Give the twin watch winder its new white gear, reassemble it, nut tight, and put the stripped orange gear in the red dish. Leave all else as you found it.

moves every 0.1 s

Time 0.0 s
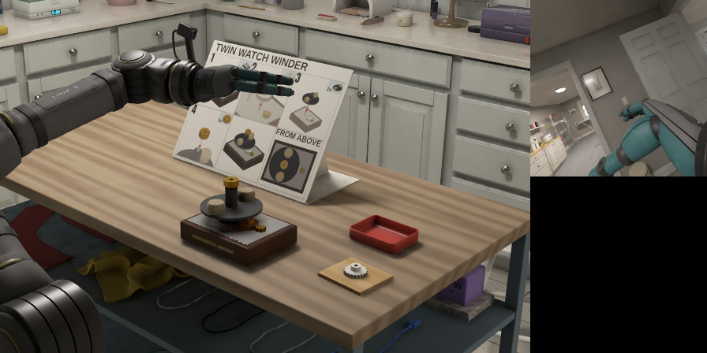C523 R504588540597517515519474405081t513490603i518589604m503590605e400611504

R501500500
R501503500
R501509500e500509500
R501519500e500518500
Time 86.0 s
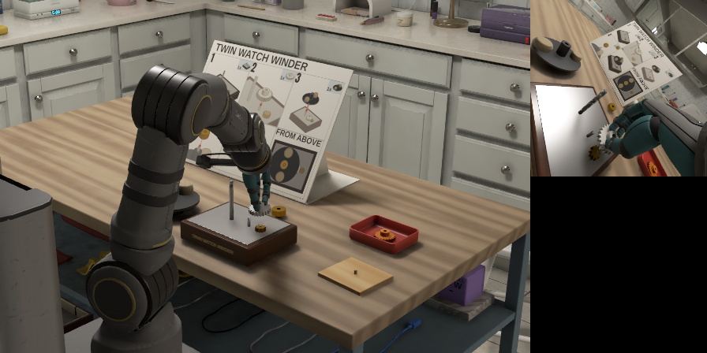C523 R496666619504600506529493595010t513528604i520550605m505551605e469589522

R487507506
R494507502
R498504501
hold
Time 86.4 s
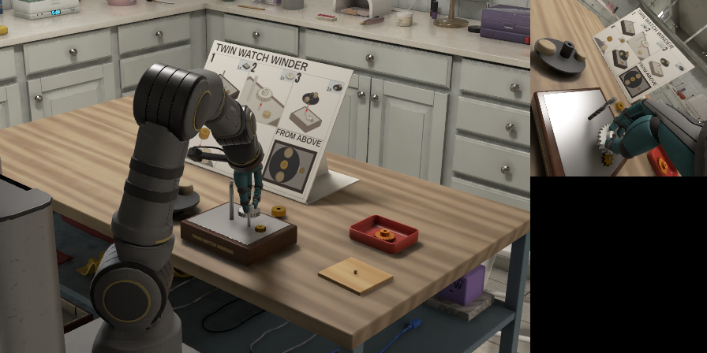C523 R492668621500600500532500595010t513528604i520550605m505551605e469590525

hold
R500500500
hold
R500501500
R500502500500498500500
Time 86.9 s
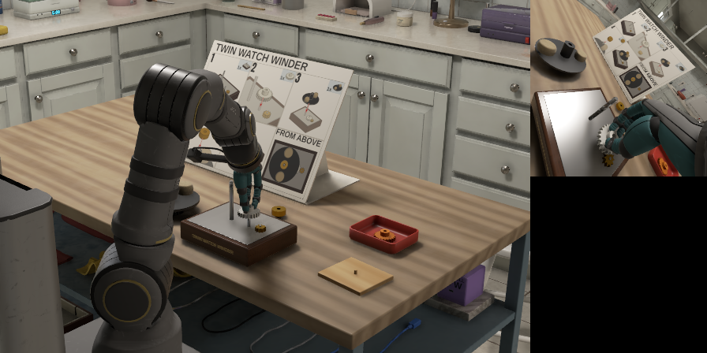C523 R492668621500600500532500595010t513528604i520550605m505551605e469590525

R500503500
R501505500
R501506500t500514496
R501507500
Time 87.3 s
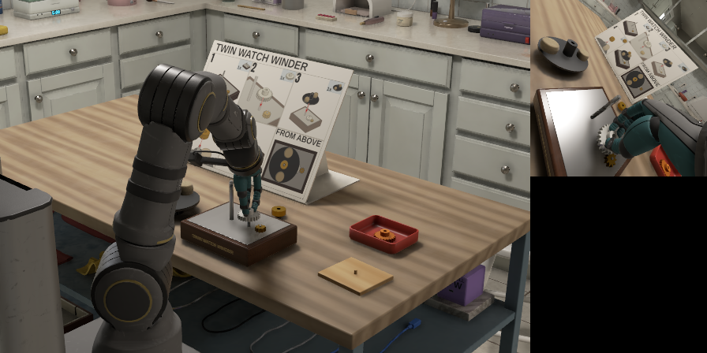C523 R492670621500600500531500595010t513528604i520550605m505551605e471590526

R501506500
R501506500
R501506500
R500506500
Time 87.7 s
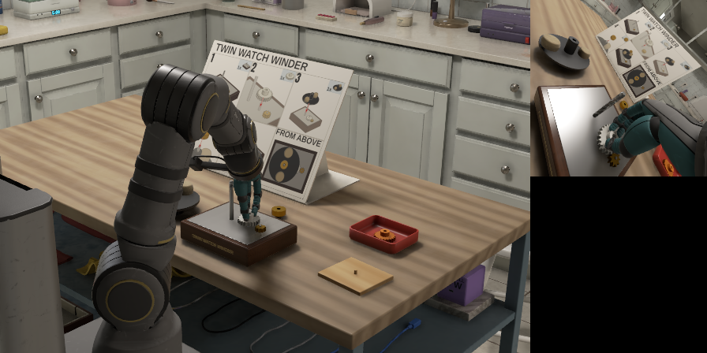C523 R492672621500600500531500595010t512528605i520550605m505551605e471590527

R501506500
R500506500
R501505500
hold
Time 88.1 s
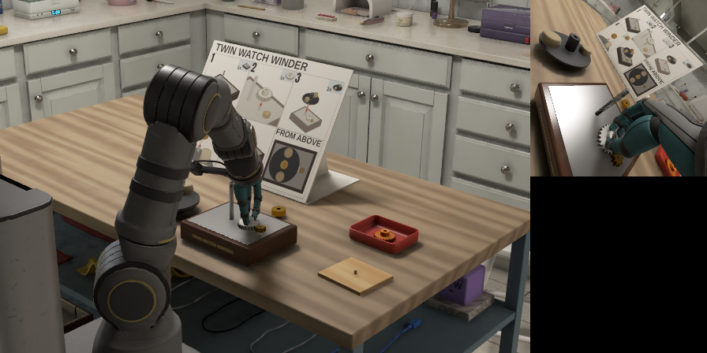C523 R492674621500600500531500595010t512528605i520550605m505551605e472591527

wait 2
Rt500511496i499495498m500494497
Rt500504499i500498499m500498499
Rt500499500i500501500m500501500
Rt500499500i500501500m500501500
Rt500498500i500502500m500502500
Rt500497500i500502500m500502500
Rt500493500i500506500m500506500
Rt500488500i500509501m500509500
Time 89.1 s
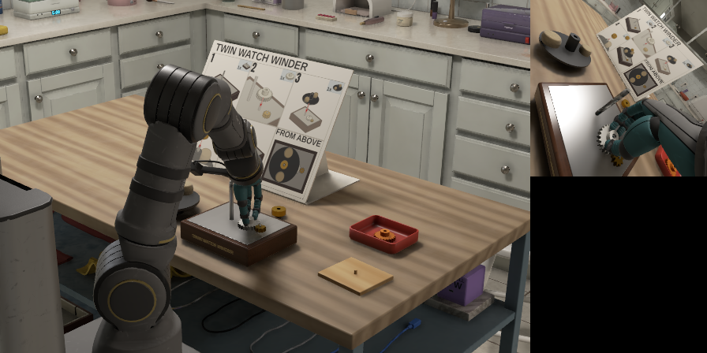C523 R492674621500600500531500595017t512525604i520554605m505555605e472591527

Rt500488500m501507500
Rt500495500i500505500m501505500
Rt501500500m501503500
Rt500502500
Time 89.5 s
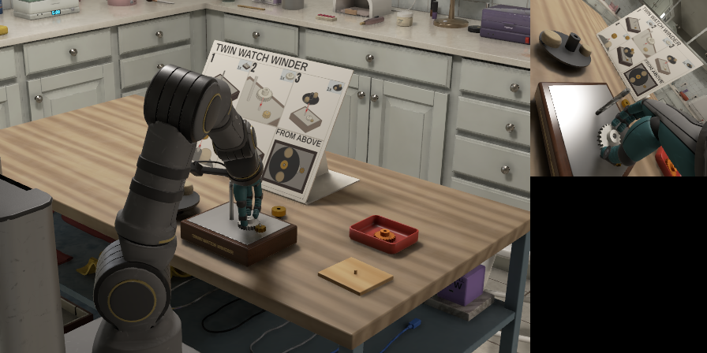C523 R492674621500600500531500595034t513516605i520562605m506563605e472591527

Rm500501500
R500499500t500501500m500499500
R500496500
R500485499
R499473499501500500500
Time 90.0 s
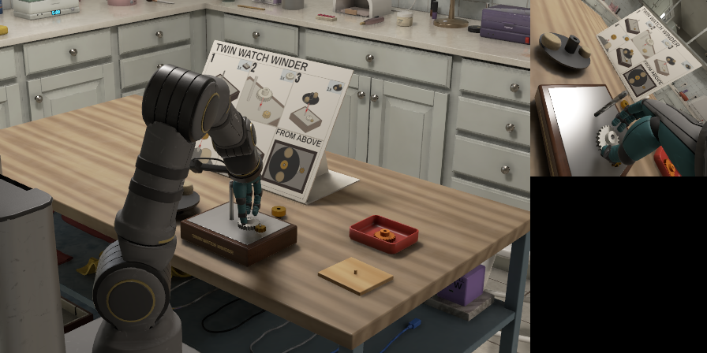C523 R492673621500600500531500595032t513517605i520562605m506562605e472591527

R498470498504500499500
R497476497507501499500
R497483496509501498500
R497487496509502497500
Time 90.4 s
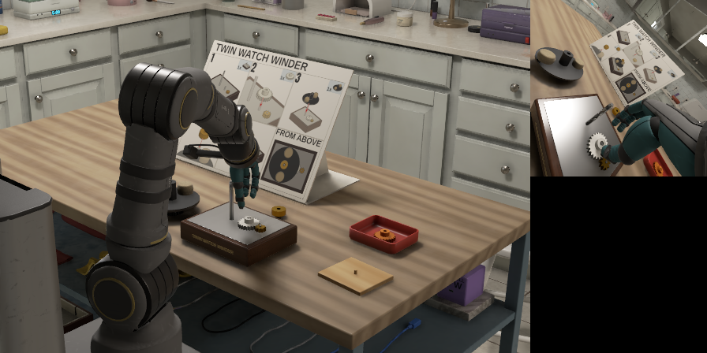C523 R491664620502600508531492595032t513517605i520562605m506562605e465588522

R497487495509502497500
R496485495511502497500
R495483496512502497500
R494482496513502496500
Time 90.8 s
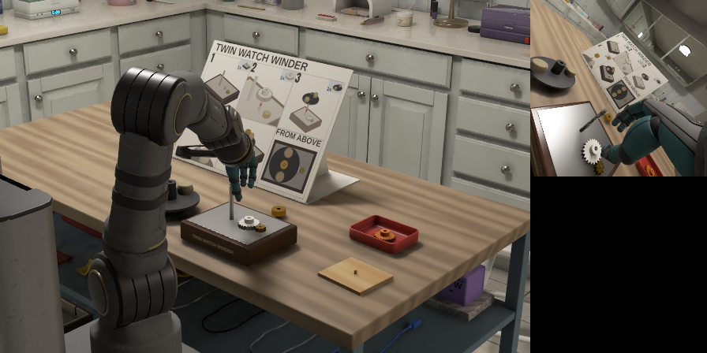C523 R490658619506598520533479592032t513517605i520562605m506562605e463588515

R493482497514502496500
R492483497514502496500
R491484499513501497500
R489489502510500498500
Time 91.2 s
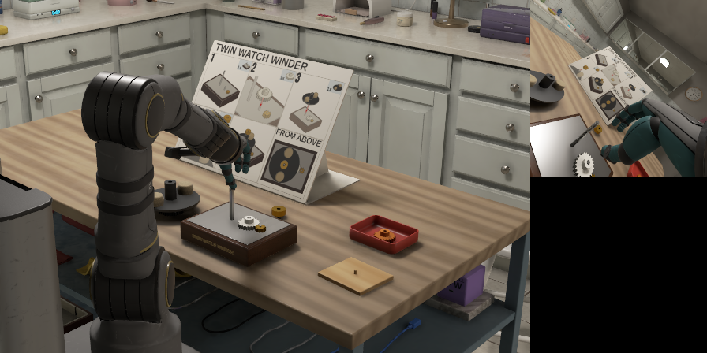C523 R487652619511593536534462586032t513517605i520562605m506562605e455588510

R488492505508499499500
R488494506507500499500
R488493507507500499500
R489493507506500499500
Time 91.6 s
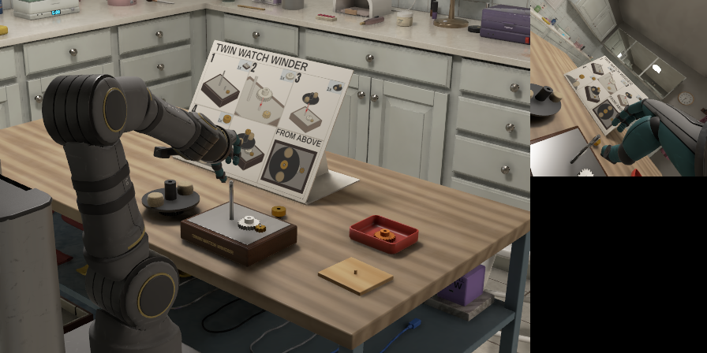C523 R483650621512590543533456583032t513517605i520562605m506562605e443588512

R481494516506498500500
R470495528505495501500
R460497539505493502500
R455498545504492503500
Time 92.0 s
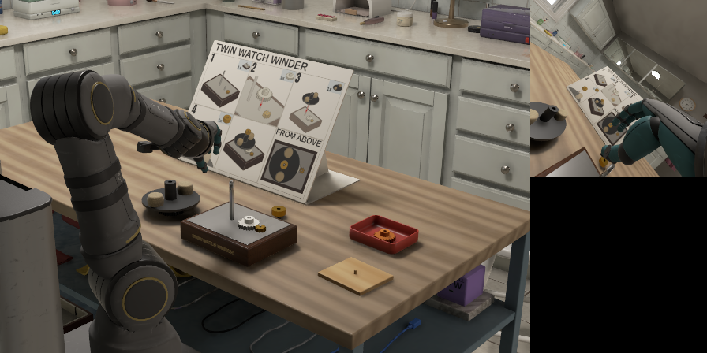C523 R472648631509586549529450582032t513517605i520562605m506562605e438589517

R455502547504492503500e493504534
R456505548503492504500e493507538
R465510543497494504500
R475512536490498503500
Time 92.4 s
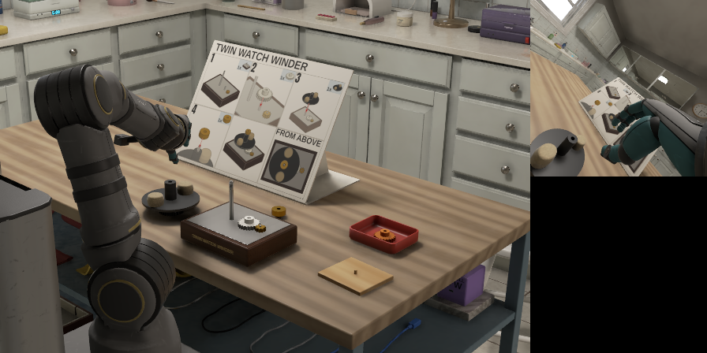C523 R457651646502587550525452584032t513517605i520562605m506562605e436591529

R485510528484501502500
R490509526480503501500
R494512528475505502500e512512542
R494518529471505503500e497524552
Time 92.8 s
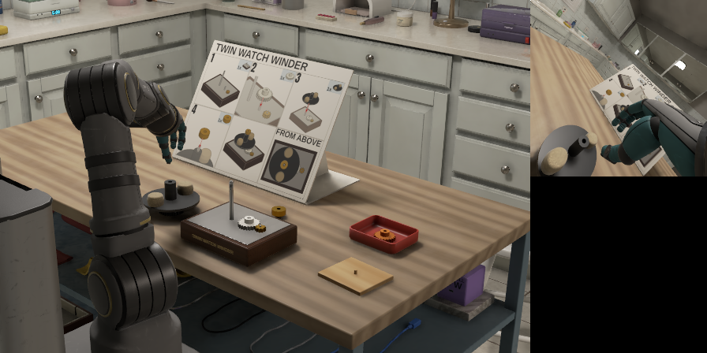C523 R454655655503596527530474592032t513517605i520562605m506562605e443593541

R491524528471503504500e489533556
R491525523476502503500e490534550
R495523515485501502500e491527534
R498519507e492516518
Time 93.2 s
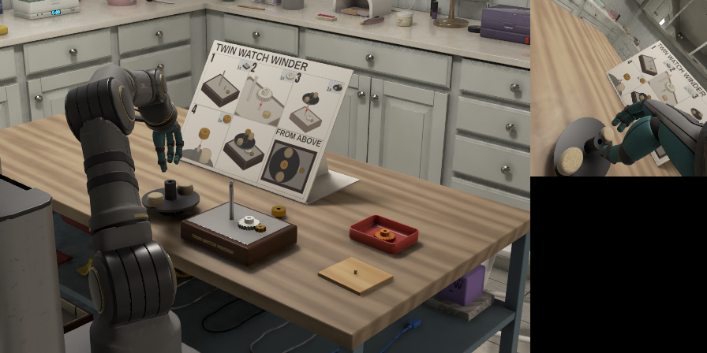C523 R451663662500600500533500594032t513517605i520562605m506562605e439603558

Re494508507
hold
hold
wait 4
R502499500
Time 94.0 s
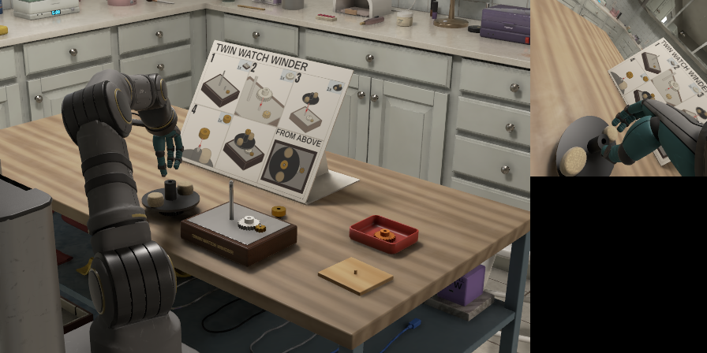C523 R451665662500600500533500594032t513517605i520562605m506562605e437605559

hold
hold
hold
R501510499
R502520499e493505503
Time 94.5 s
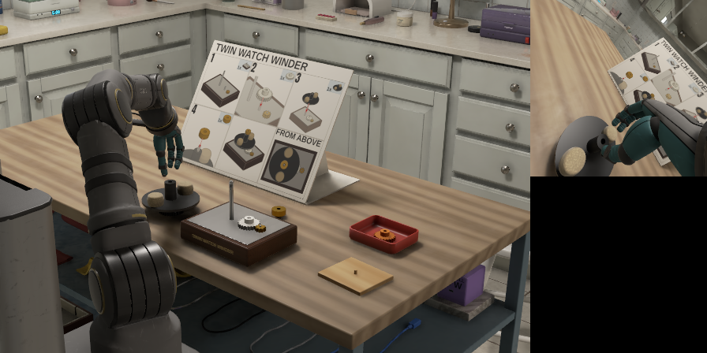C523 R451666662500600500533500594032t513517605i520562605m506562605e437605560

R502525499e491507504
R502521499e492507504
R501512499
R501506499
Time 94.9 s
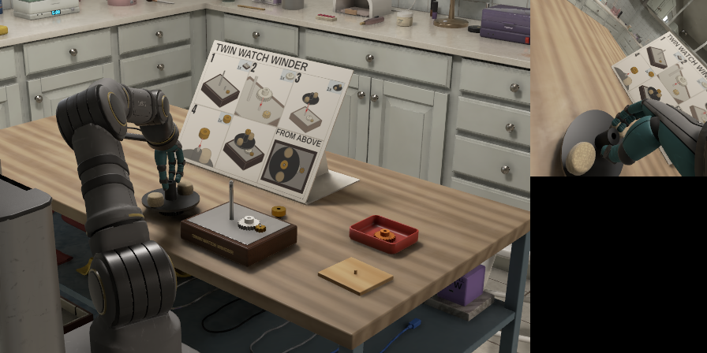C523 R452673662500600500533500594032t513517605i520562605m506562605e435608561

hold
R501500500
hold
hold
Rt500505500i500496500m500495500
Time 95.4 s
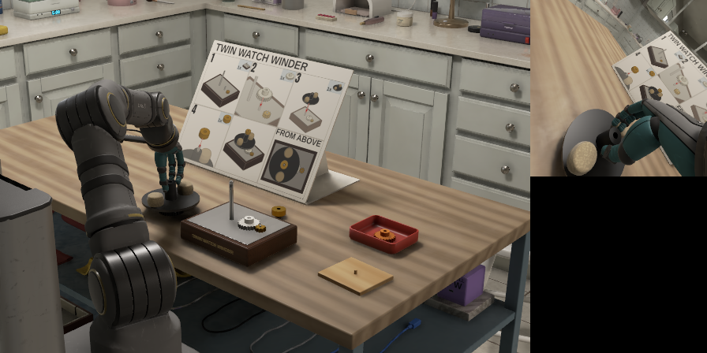C523 R452674662500600500533500594032t513517605i520562605m506562605e435608561

hold
Rt500505500i500496500m500495500
Rt500505500i500496500m500495500
Rt500505500i500496500m500495500
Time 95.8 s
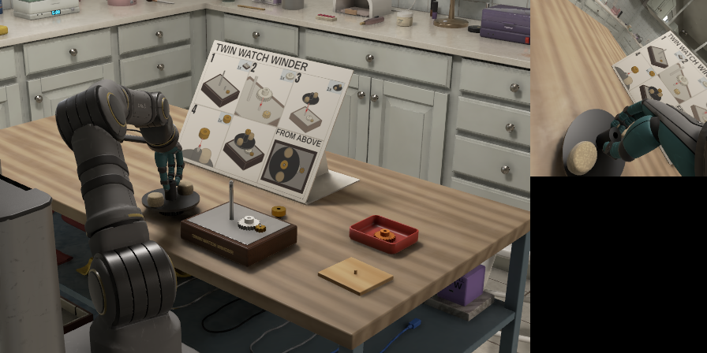C523 R452674662500600500533500594022t513522605i520557605m506556605e435608561

Rt500499500i500496500m500495500
Ri500496501m500501500
Ri500495500
Ri500494500
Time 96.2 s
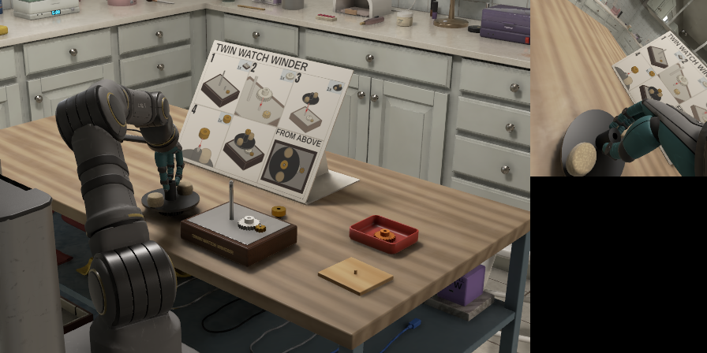C523 R452674662500600500533500594021t513521605i521553606m506556605e435608561

Rt500507499i499498499m500496499
Rt501513497i499497498m500493498
hold
R501497500t501512497i499495498
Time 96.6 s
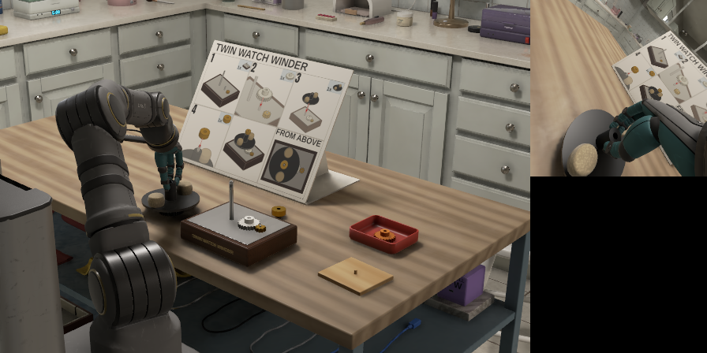C523 R452674662500600500533500594018t513523605i520553605m506553605e435608561

R501492500t501513496i499494498m499494498
R501486500t502515496i498493498m499493498e497499498
R501481499m499493497e495499497
R500483499e494500497
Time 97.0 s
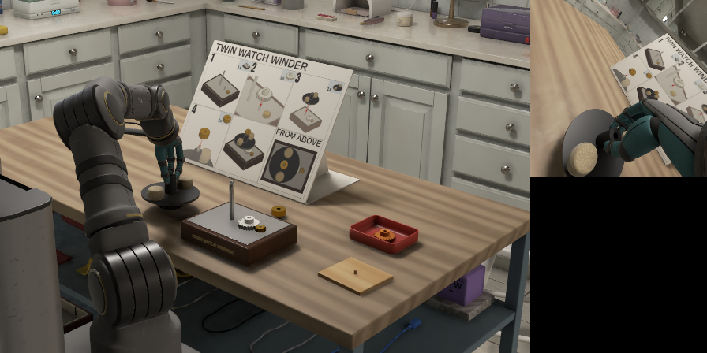C523 R452670662500600500533500594017t513524604i520553605m505553605e434607560

R500488499i499492498
Rt501516495i499491497m500492497
R501497500t501518494i499490497m500491497
Rt501520493i498490496m500490496
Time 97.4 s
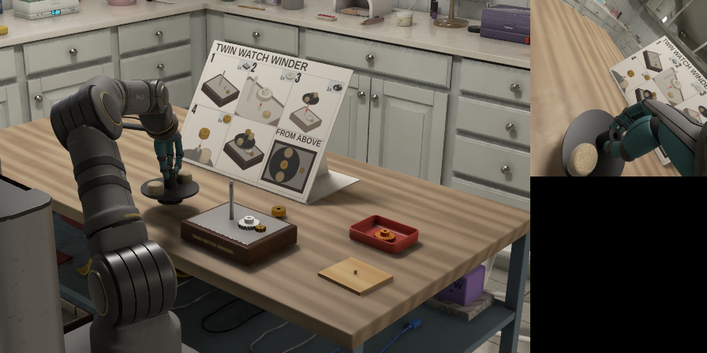C523 R452668662500600500533500594016t512524604i520552605m505553605e433607560

Rt502520493
R502497499
R505488496i499490497
R508477492e498494492
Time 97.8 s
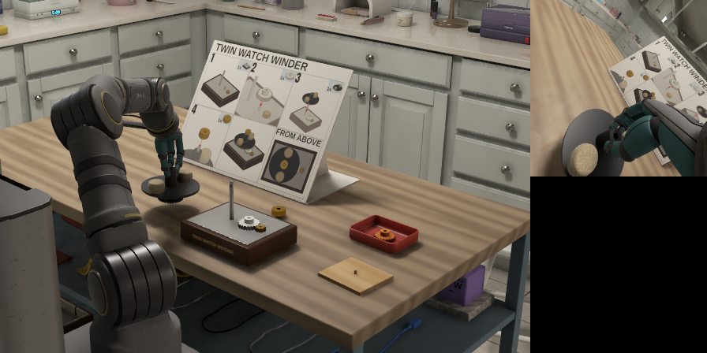C523 R452666662500600500533500594016t512524604i520552605m505553605e433607560

R512464488e496492489
R514455485500501500500
R517448483
R520447480
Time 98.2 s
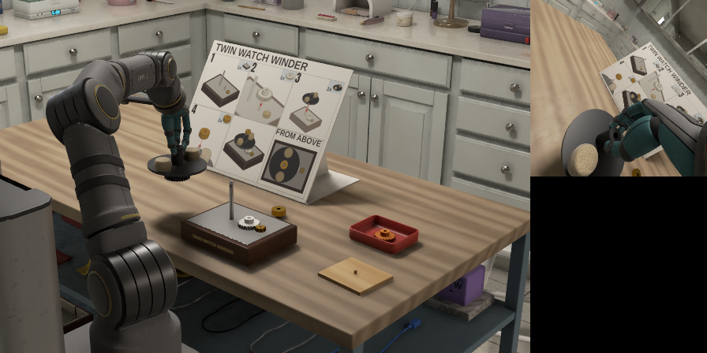C523 R456653657500600500533500594016t512524604i521552605m505553605e433603555

R525450475500501500500
R530457470
R536470464500502500500
R540483460
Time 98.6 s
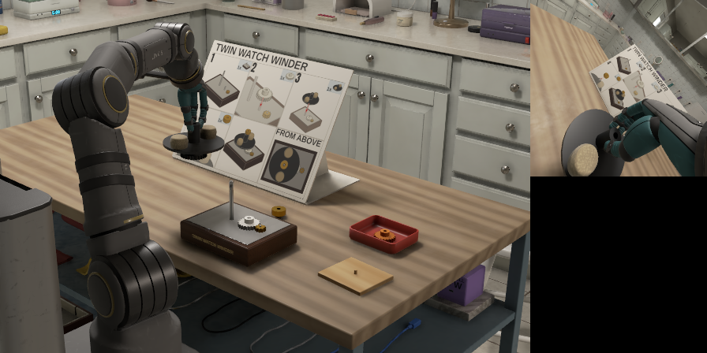C523 R467637646500600501535499594016t512524604i521552605m505553605e438597547

R542495458499502500500
R541502458499502500500e525482465
R536506463499502500500
R530508469
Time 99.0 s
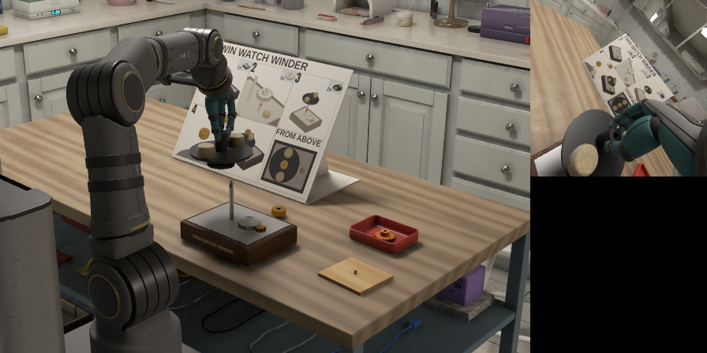C523 R481638633500600500537500593016t512524604i521552605m505553605e446590535

R520511480
R512512488
R505509495
hold
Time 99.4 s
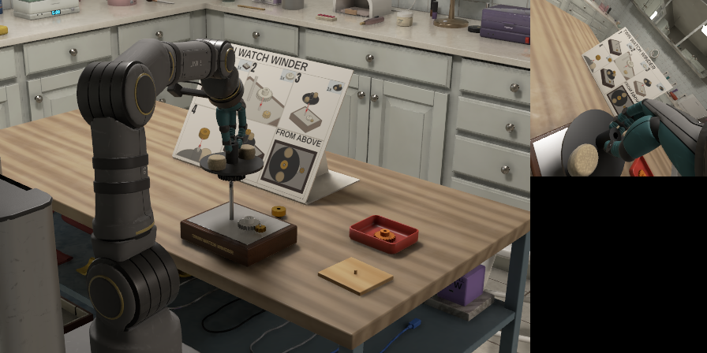C523 R485641629500600500537500593016t512524604i521552605m505553605e450589530

hold
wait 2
R501500500
R501502500
R501504500
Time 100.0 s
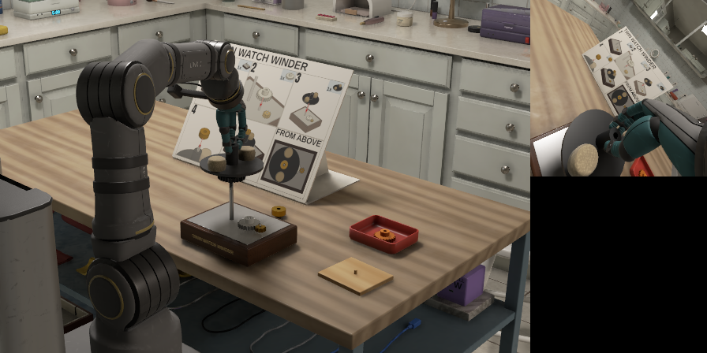C523 R485642629501600500537500593016t512524604i521552605m505553605e450589531

R501505500
R501505500
R501505499
R501505499
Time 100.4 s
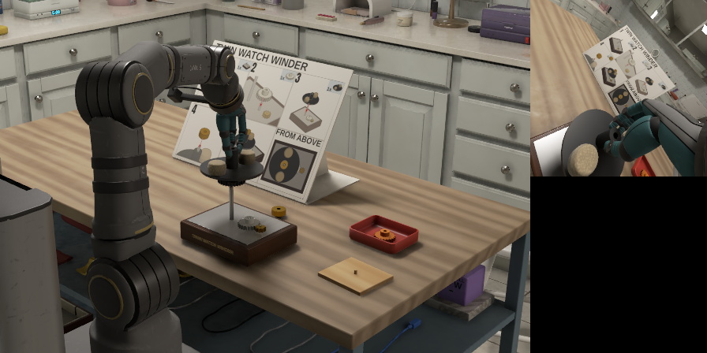C523 R485644629501600500537500593016t512524604i521552605m505553605e449589531

R501504499
R501503500
Rm500489495
hold
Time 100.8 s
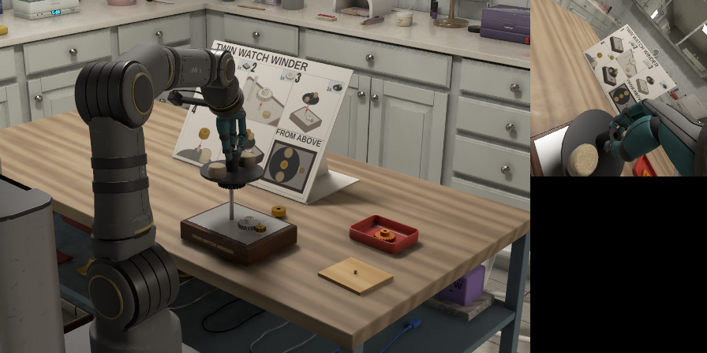C523 R485645629501600500537500593016t512524604i521552605m505553605e449589531

hold
R500507499500501501500
R500516499500502501500
R500526499500503500500
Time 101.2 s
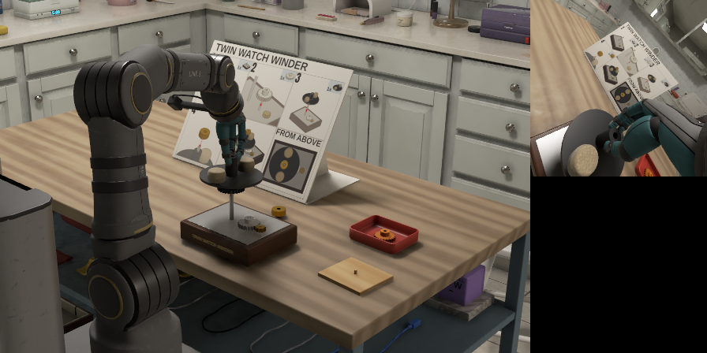C523 R484649629500600500538500592016t512524604i521552605m506553605e449589532

R500532499500503500500
R500532499
R501527499
R501520500t504520494
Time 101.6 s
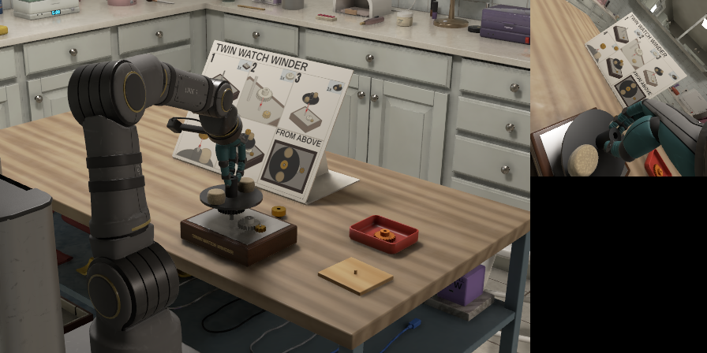C523 R484659629500600500540500591016t512524604i521552605m506553605e446590535

R501514500
R501510500
R501508499
R501505499
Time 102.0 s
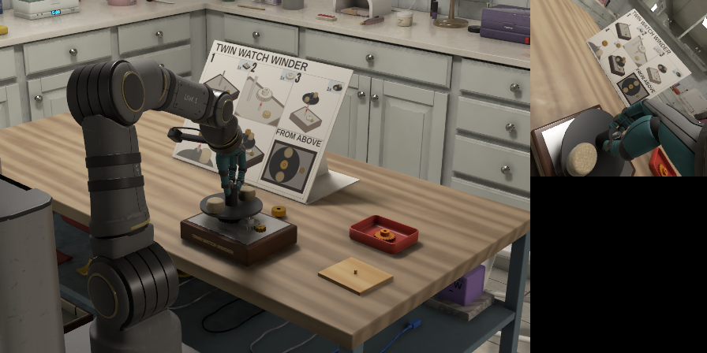C523 R484663629500600500540500591016t514524605i521552605m506553605e445591536

hold
R501500500
hold
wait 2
Rt501520493
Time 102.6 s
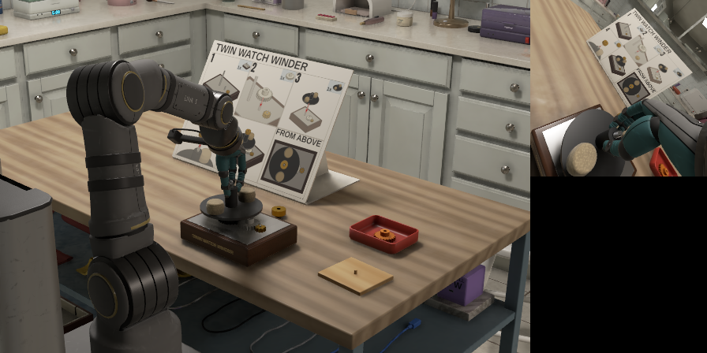C523 R484663629500600500540500591016t514524605i521552605m506553605e445591537

R501500500
hold
hold
Rt501515495i498493498m499492496
Rt500505499i499498500m500497499
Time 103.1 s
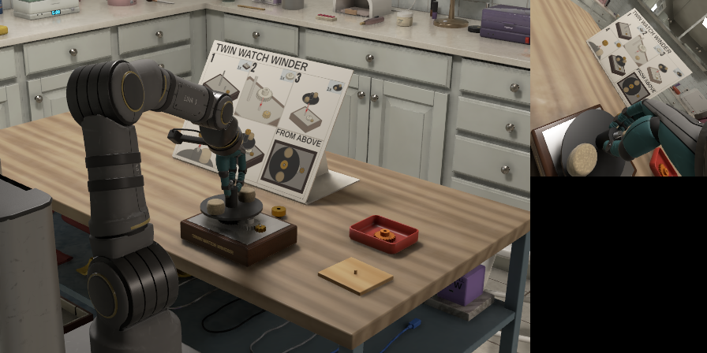C523 R484663629500600500540500591016t513524605i521552605m506553605e445591537

Rt500499500i500501500m500501500
Rt500499500i500501500m500502500
Rt500499500i500502500m500502500
Rt500498500i500502500m500502500
Rt500495500i500506500m500506500
Rt500492500i500510500m500509500
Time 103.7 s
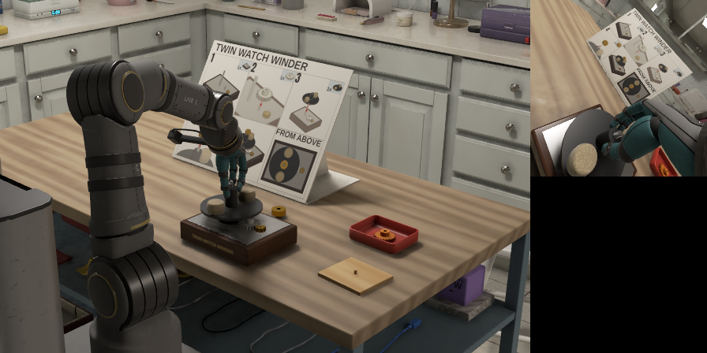C523 R484663629500600500540500591027t513519605i521557606m506558605e445591537

Rt500494500
Ri499505500
hold
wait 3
R501497499
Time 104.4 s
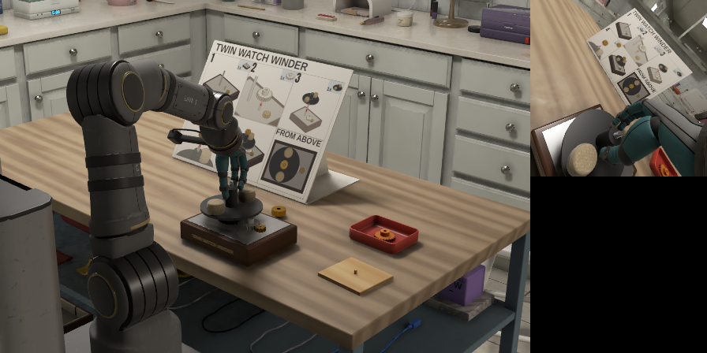C523 R484663629500600500540500591038t513514605i520564606m506564605e445591537

R502486499
R502476499501499499500
R503476498505491497500
R504483497509482494500
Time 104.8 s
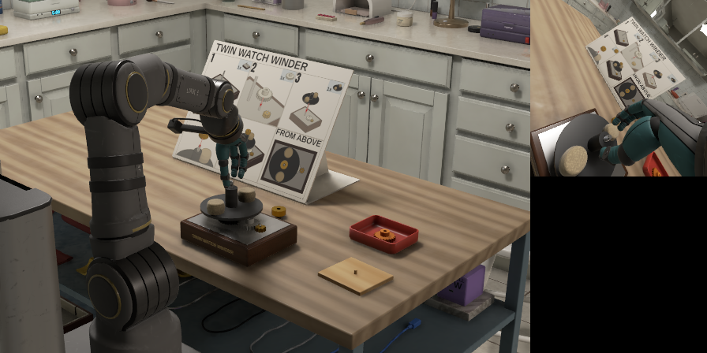C523 R485657629502600503535497593038t513514605i520564606m506564605e447590533

R506492496512475493500
R507496496514472492500
R509498498513474492500
R511499501512476492500
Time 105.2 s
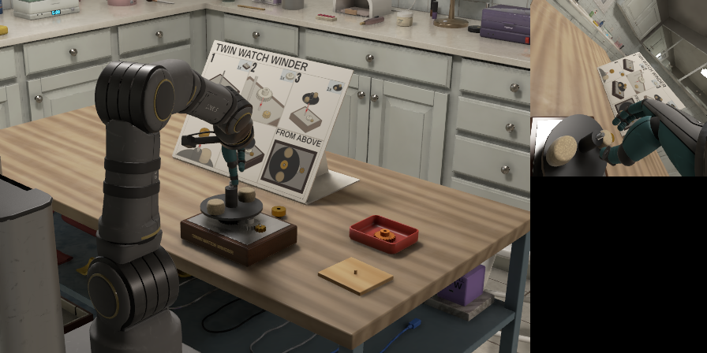C523 R487655628507598519504480598038t513514605i520564606m506564605e457588526

R519500512510480492500e481506531
R529501528508484493500e473515560
R535508541501485495500e479529583
R535519547493485499500e498544591
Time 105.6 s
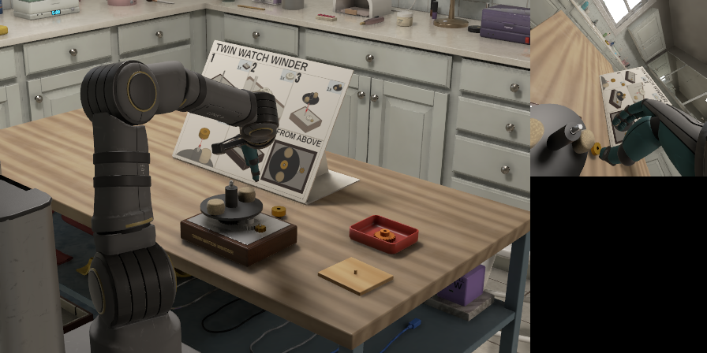C523 R496656638510596526483476596038t513514605i520564606m506564605e449592542

R531531547486483502500e519556586
R528538544482483505500e535567577
R524540538481484505500e543572563
R519539531484487505500e547568544
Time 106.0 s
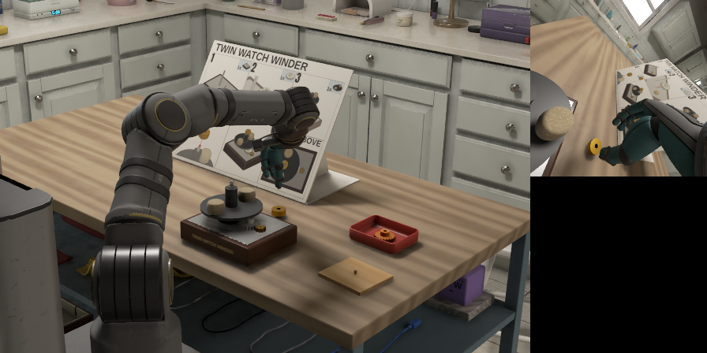C523 R505668652502600507465494594038t513514605i520564606m506564605e458613569

R512534522489491503500e538554526
R507527512494495502500e522536513
R503517506e509520507
Re502508503
